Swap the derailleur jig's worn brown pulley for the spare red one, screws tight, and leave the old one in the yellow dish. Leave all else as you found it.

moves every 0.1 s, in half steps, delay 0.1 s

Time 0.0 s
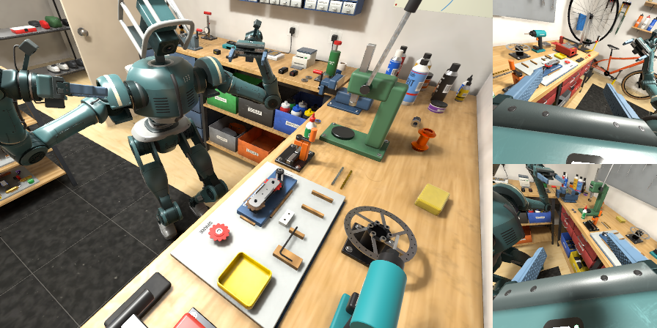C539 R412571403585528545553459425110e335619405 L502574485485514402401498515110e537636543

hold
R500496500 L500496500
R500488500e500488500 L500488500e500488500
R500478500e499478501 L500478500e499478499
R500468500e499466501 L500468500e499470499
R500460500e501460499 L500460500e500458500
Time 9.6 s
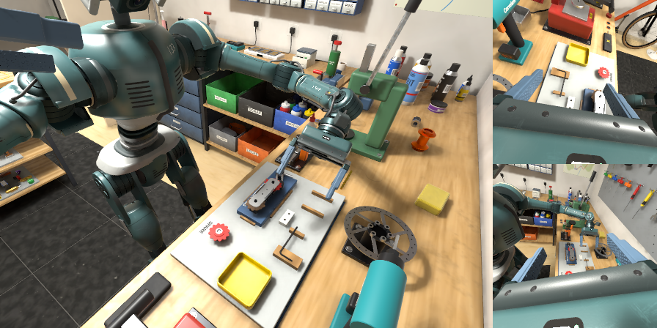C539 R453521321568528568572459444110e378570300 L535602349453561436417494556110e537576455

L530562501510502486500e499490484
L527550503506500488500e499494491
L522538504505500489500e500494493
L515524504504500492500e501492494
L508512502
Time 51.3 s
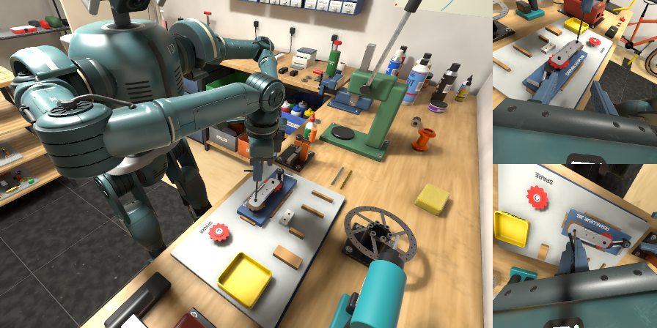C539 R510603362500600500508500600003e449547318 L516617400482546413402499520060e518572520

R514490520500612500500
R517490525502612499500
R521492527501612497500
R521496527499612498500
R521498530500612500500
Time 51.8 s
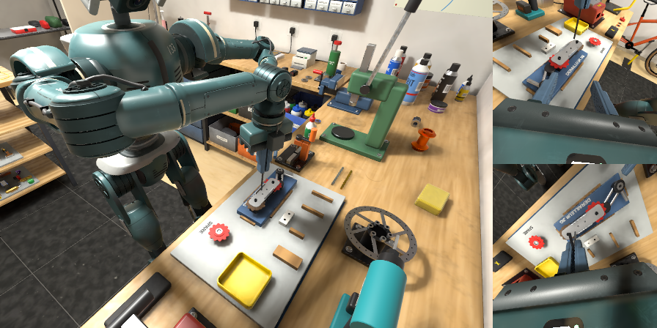C539 R514601367500600500590500543003e453543323 L516617400482546413402499520060e518572520

R522498531502612499500
R522500531502612499500e520484532
R521500530502612499500
R520500525500612500500
R518500522500612500500
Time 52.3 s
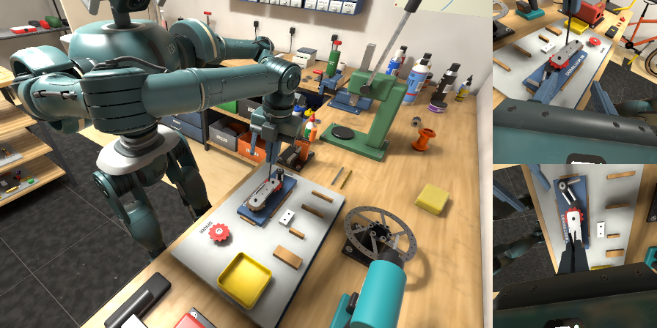C539 R520601375500600500582500443003e459540332 L516617400482546413402499520060e518572520

R514500520499612498500
R509500513499612498500
R505498507502612499500
R502498503502612499500
R500500500500612500500e498478511
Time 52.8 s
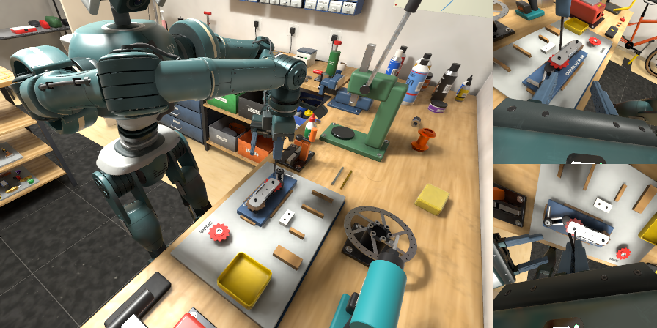C539 R523600380500600500490500400003e461537338 L516617400482546413402499520060e518572520

R500500500500612500500
R500500500502612499500
R500500500502612499500
R500500500500612500500
R498500501500604500500
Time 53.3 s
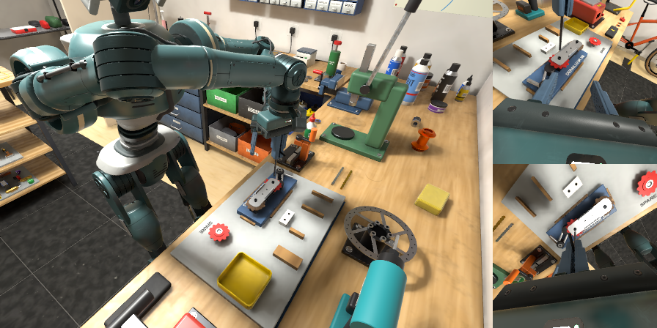C539 R524601379500600500409500459003e460532340 L516617400482546413402499520060e518572520

R498500501500566500500
R500500500
hold
hold
R500512500
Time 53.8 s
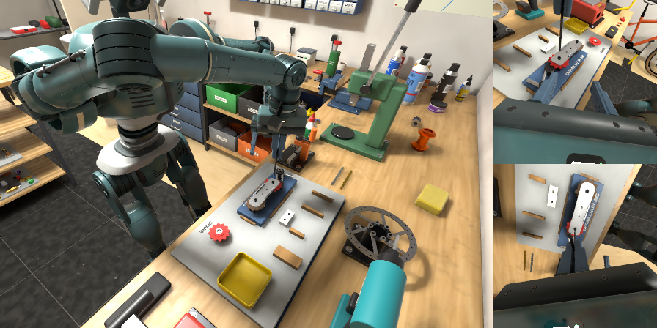C539 R523601379500600500400500509003e460529342 L516617400482546413402499520060e518572520

R500522500
R500524500
R500520500
R500514500
R502508499
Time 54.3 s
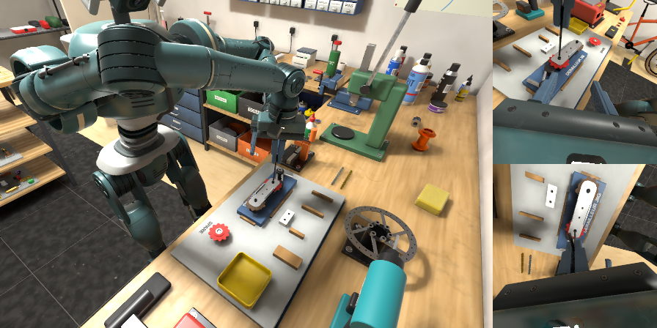C539 R523605380500600500400500508003e461531342 L516617400482546413402499520060e518572520

R502506499
R500508500
hold
hold
R500504500500454500500
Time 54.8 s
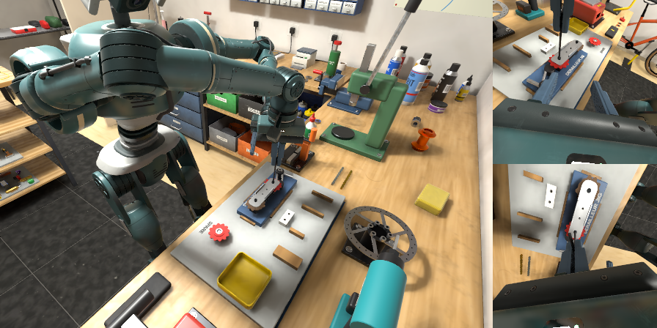C539 R524607380500600500400500508003e461532342 L516617400482546413402499520060e518572520

R502504499500408500500
R502504499500390500500
R501504497500388500500e502514492
R499504498500388500500
R499504498498388501500
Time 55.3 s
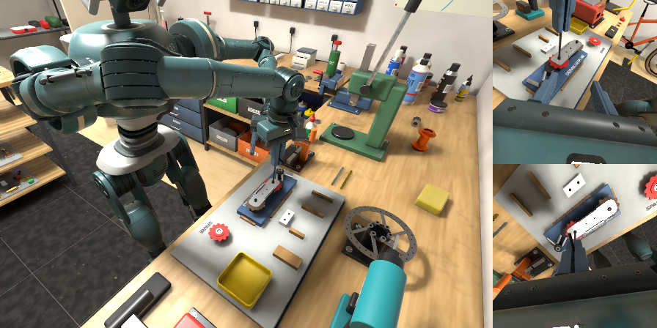C539 R524607380500600500422500438003e462535340 L516617400482546413402499520060e518572520

R502504499498388501500
R501504497498388501500
R501504497500388500500
R499504498498388501500
R499504498498388501500
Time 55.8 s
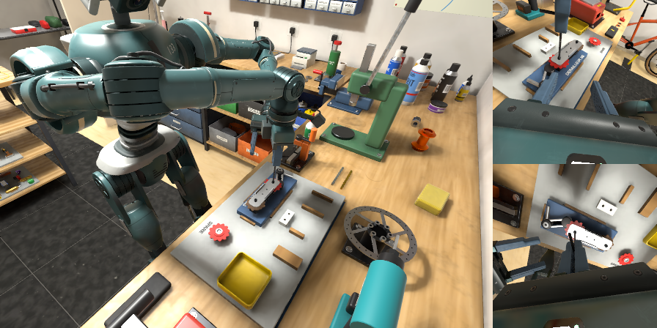C539 R524607380500600500514500401003e462540337 L516617400482546413402499520060e518572520

R501504497498388501500
R501504497498388501500
R499504496500388500500
R499504496500388500500
R501504497498388501500
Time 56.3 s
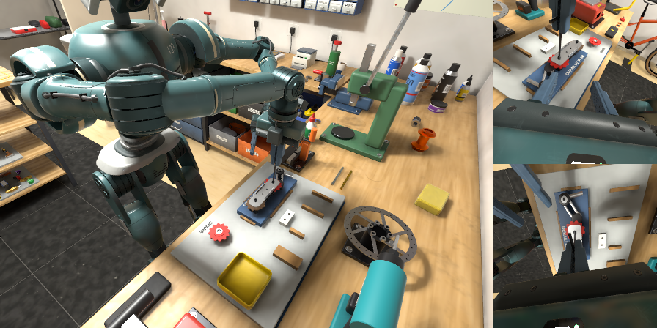C539 R524607380500600500593500463003e462545336 L516617400482546413402499520060e518572520

R501504497497388499500
R501504497497388499500e498504497
R499504496498388501500
R501504497498386501500
R501504497498388501500
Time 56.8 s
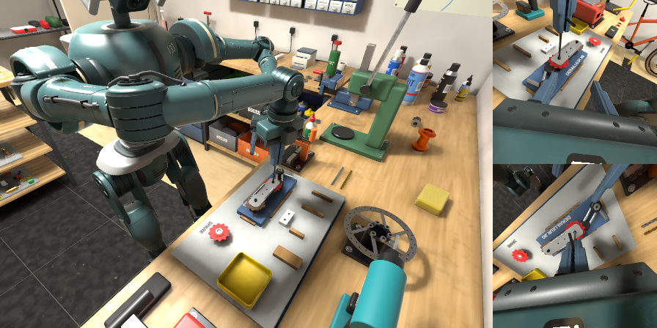C539 R523606380500600500579500562003e463547335 L516617400482546413402499520060e518572520

R501504497500388500500
R501504497500388500500
R501504497499394498500
R501498497499434498500
R501490497500484500500
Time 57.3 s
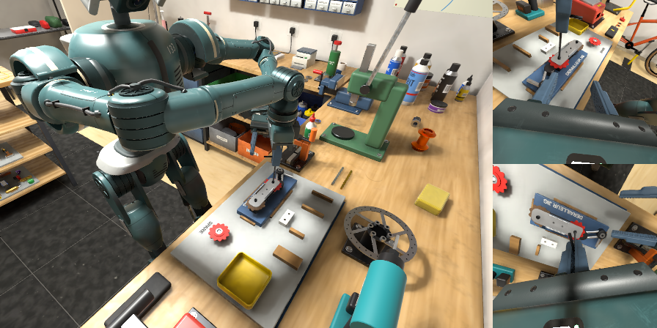C539 R523606380500600500488500599003e463550335 L516617400482546413402499520060e518572520

R502490499500544500500
R502494499500592500500
R501498502500614500500e502486506
R500500500500618500500
R498500501500618500500
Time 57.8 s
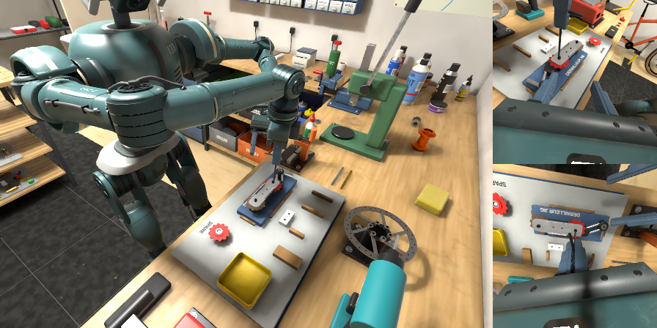C539 R524605379500600500535500594003e463548335 L516617400482546413402499520060e518572520

R500500500502618499500
R501500502502618499500
R500500500500616500500e498484504
R500500500500618500500
R500498500500618500500
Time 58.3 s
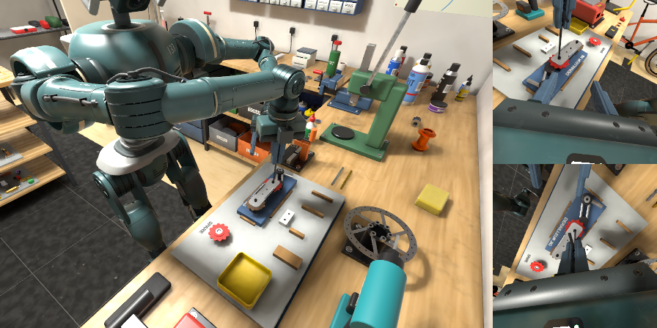C539 R523605380500600500599500511003e462545336 L516617400482546413402499520060e518572520

R500500500500618500500
R502500499501618497500
R500500500501618497500
R500500500500618500500e497480507
R500500500500618500500
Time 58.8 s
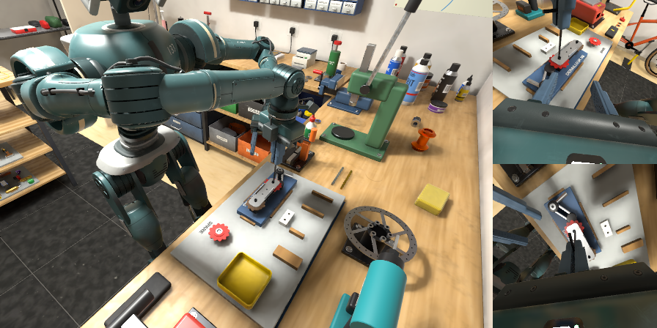C539 R524605379501600500554499416003e462541337 L516617400482546413402499520060e518572520

R500498500502618499500
R500500500502618499500
R502500499500618500500
R500500500500618500500
R498500501502618499500e496474512
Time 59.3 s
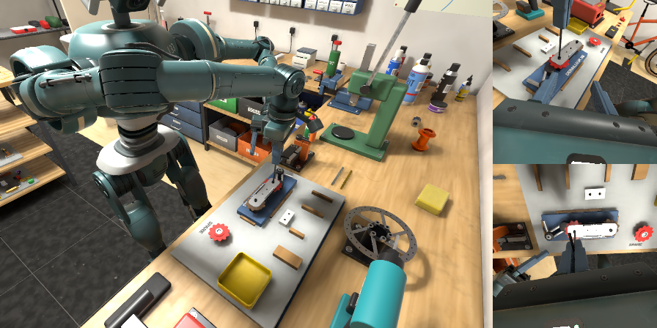C539 R524605379500600500448500415003e462536339 L516617400482546413402499520060e518572520

R500500500502616499500
R500498500500616500500
R500498500500618500500
R500500500500610500500
R500504500502568499500
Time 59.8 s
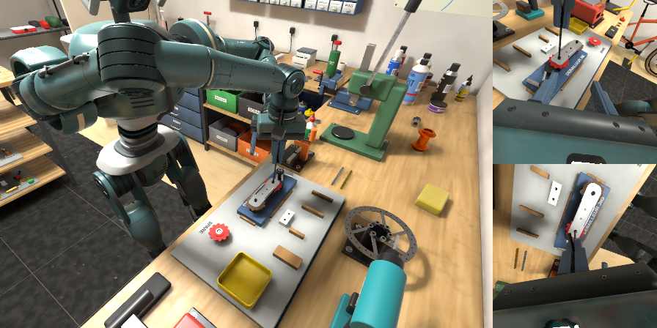C539 R524605379500600499400500508003e461530342 L516617400482546413402499520060e518572520

R500508500502524499500
R500510500500504500500
R500508500
R500508500
hold
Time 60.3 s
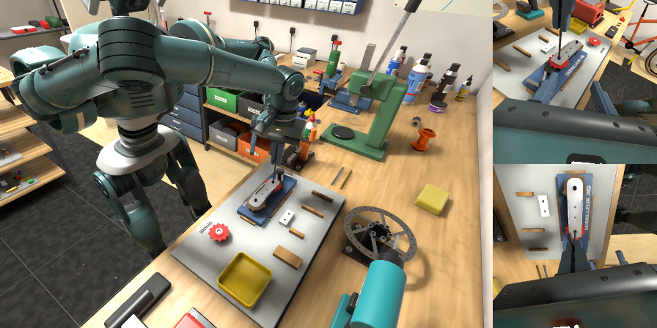C539 R523606379500600500408501538003e461529344 L516617400482546413402499520060e518572520

hold
R500504500500450500500
R502504499500400500500
R502504499498382501500
R502504499498382501500
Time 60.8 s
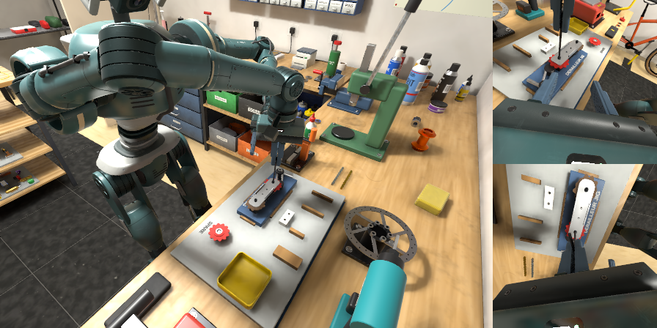C539 R523607379501600500400501503003e461531342 L516617400482546413402499520060e518572520

R500504500498382501500
R501504497500380500500
R501504497500380500500
R501504497498380501500
R499504498498380501500
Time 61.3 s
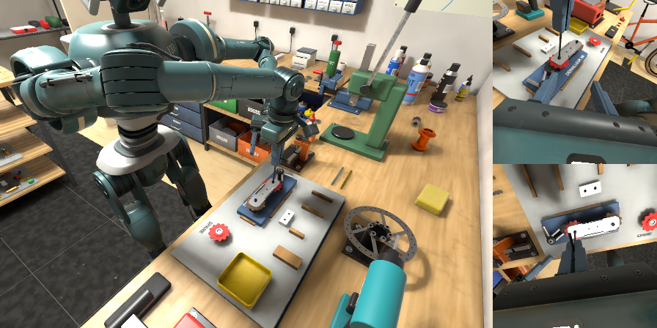C539 R524607380500600500452501412003e462537338 L516617400482546413402499520060e518572520

R499504498498380501500e501512494
R499504498498380501500
R501504497498380501500
R501504497498382501500
R501504497498382501500
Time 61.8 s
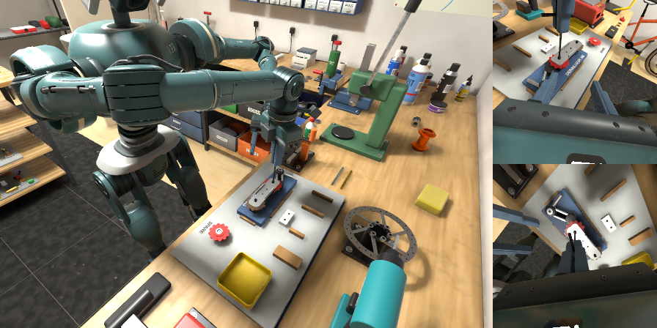C539 R524606380500600500558500418003e462542337 L516617400482546413402499520060e518572520

R501504497498380501500
R499504496500380500500
R499504496500380500500
R501504497497380499500
R501504497497380499500
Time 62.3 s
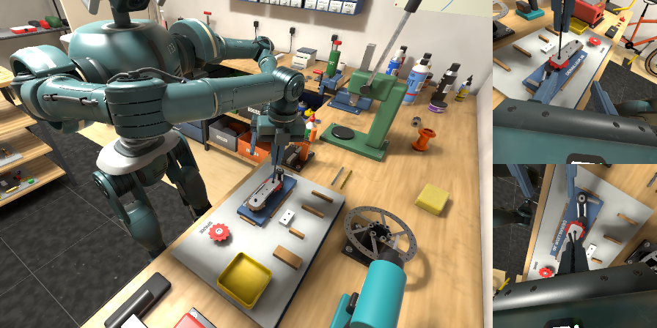C539 R523606380500600501599500515003e462546335 L516617400482546413402499520060e518572520

R501504497497382499500
R501504497500382500500
R502504496498380501500e499506498
R501504497498380501500
R501504497499388498500
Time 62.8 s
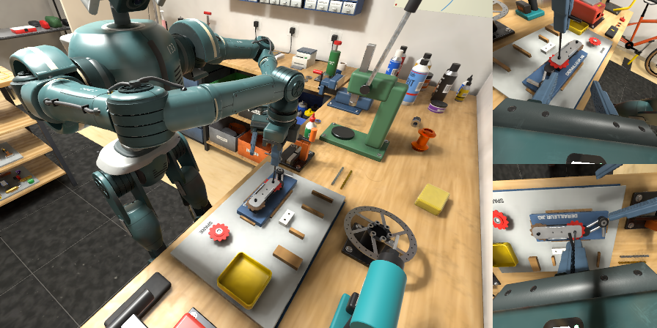C539 R523606380500600500531500595003e463548335 L516617400482546413402499520060e518572520

R501498497499428498500
R501490497500482500500
R502490499500544500500
R500494500499592498500
R500498500500612500500
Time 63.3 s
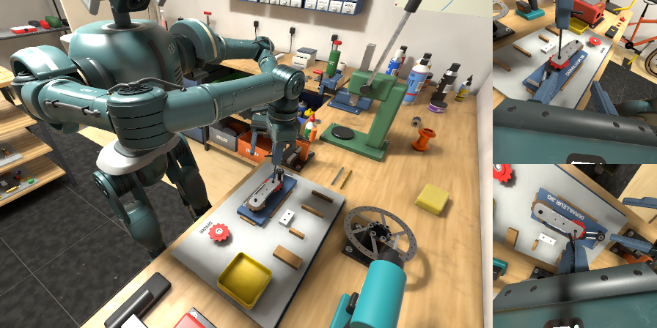C539 R523605379500600500493500600003e462549335 L516617400482546413402499520060e518572520

R501500502500618500500e502488506
R501500502500618500500
R500500500502618499500
R500500500502618499500
R500500500500618500500e499484506
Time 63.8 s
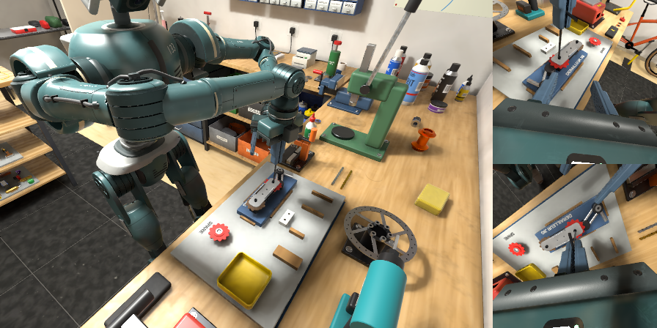C539 R524605380500600500585500552003e462546335 L516617400482546413402499520060e518572520

R500500500500618500500
R500498500502618499500
R500500500502618499500
R502500499500618500500
R500500500500618500500e498478508
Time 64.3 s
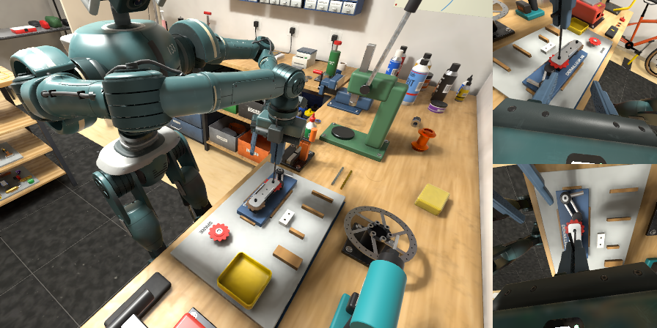C539 R524605380500600500585500447003e462542336 L516617400482546413402499520060e518572520

R500500500500618500500
R500498500500618500500
R500500500500618500500
R500500500499618498500
R500500500499618498500
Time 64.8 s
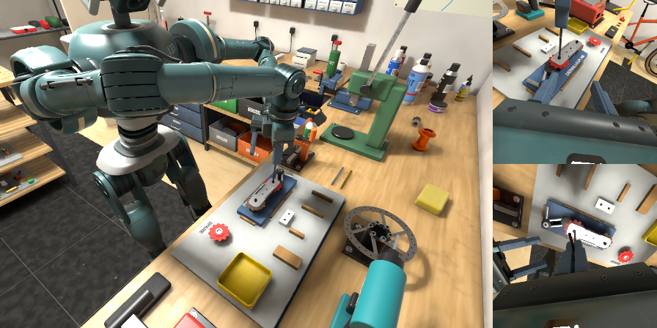C539 R524605379500600500490500401003e462537338 L516617400482546413402499520060e518572520

R500500500502618499500
R500500500502616499500
R500500500502618499500
R500498500500618500500e497474517
R498500501500618500500
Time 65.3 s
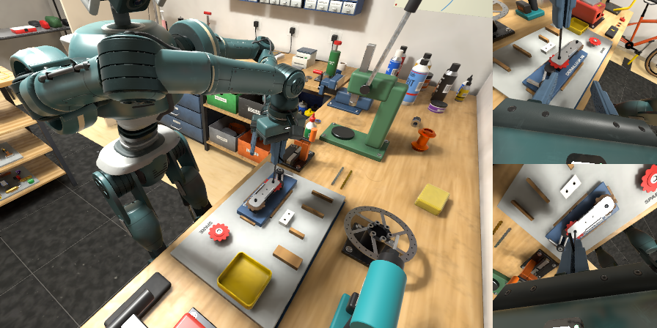C539 R524605379501600500406501465003e461533341 L516617400482546413402499520060e518572520

R500500500500610500500
R500504500502568499500
R500508500500524500500
R500508500
R500508500500500500500
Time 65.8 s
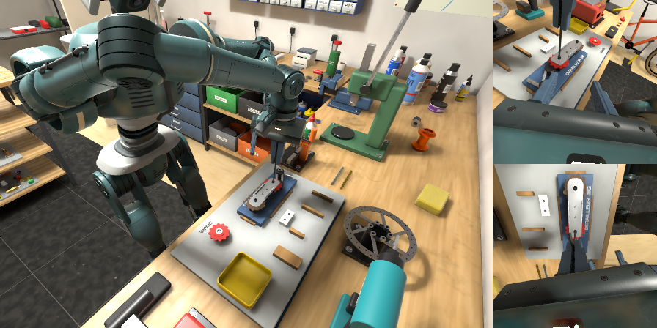C539 R523606379500600499408501538003e461528344 L516617400482546413402499520060e518572520

hold
hold
R500504500500450500500
R502504499500400500500
R502504499500382500500
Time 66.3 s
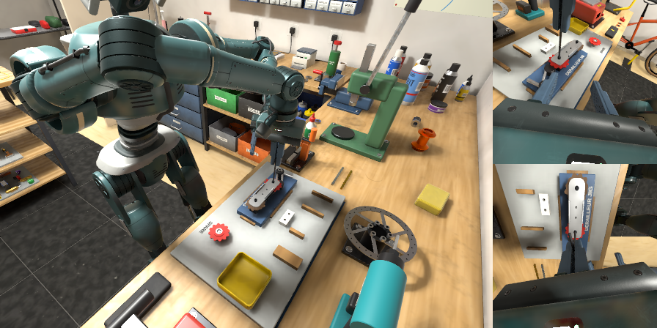C539 R523606379500600500403501525003e461529343 L516617400482546413402499520060e518572520

R502504499498382501500
R500504500498382501500
R500504500500380500500
R499504498500380500500
R499504498498380501500
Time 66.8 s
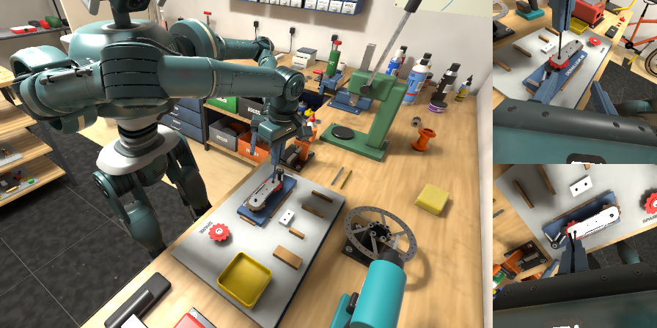C539 R524606380500600500434500425003e462536339 L516617400482546413402499520060e518572520

R501504497498380501500e501514494
R501504497498380501500
R501504497498380501500
R499504498498380501500
R499504498498380501500
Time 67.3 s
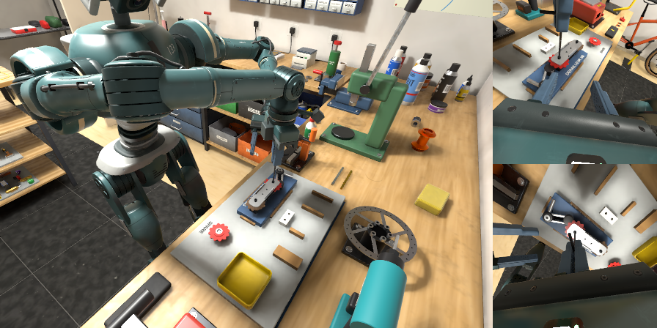C539 R524606380500600500538500407003e462540337 L516617400482546413402499520060e518572520

R501504497500380500500
R501504497500380500500
R501504497498380501500
R501504497497380499500
R499504496499380498500
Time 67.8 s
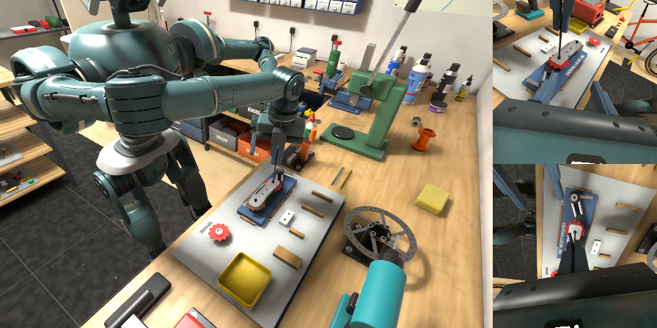C539 R524606380500600500600500493003e463545336 L516617400482546413402499520060e518572520

R499504496500380500500e499508496
R501504497498380501500
R501504497497380499500
R501504497497380499500
R501504497498382501500
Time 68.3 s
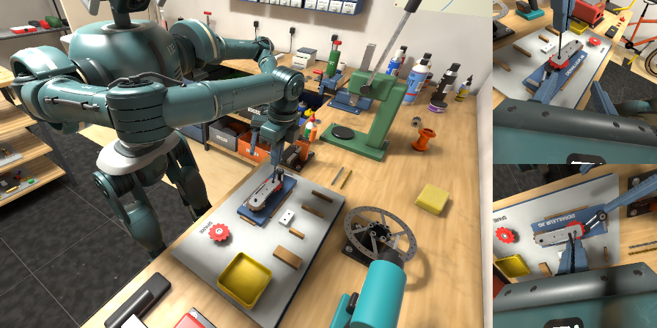C539 R523606380500600500550500586003e463547335 L516617400482546413402499520060e518572520

R501504497498390501500
R501498497500430500500
R501490497500480500500
R502490499499544498500
R500494500499592498500
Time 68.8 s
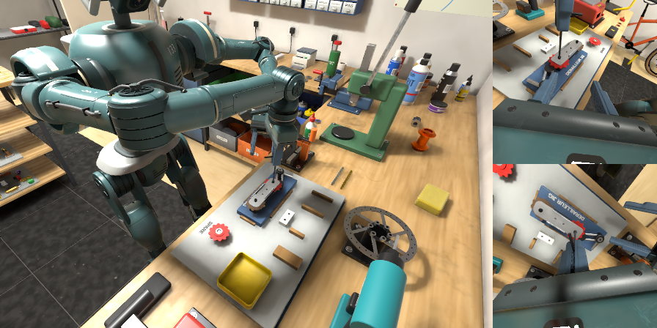C539 R523605380500600500480499598003e463549335 L516617400482546413402499520060e518572520

R498500501500612500500e501484504
R500500500500618500500
R501498502502618499500
R501500502502618499500
R500500500502618499500
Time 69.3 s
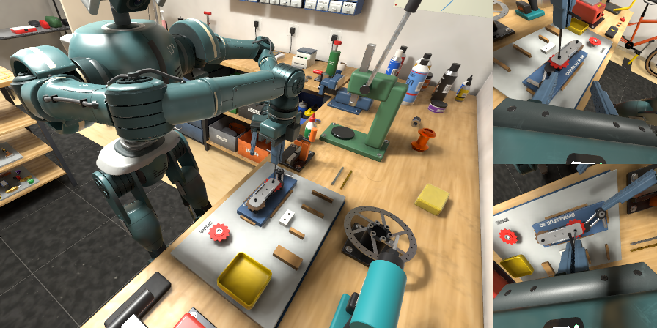C539 R523605380500600500571500570003e462546335 L516617400482546413402499520060e518572520

R500500500500618500500
R502500499500618500500
R502500499502618499500e498482504
R500500500502618499500
R500498500500618500500
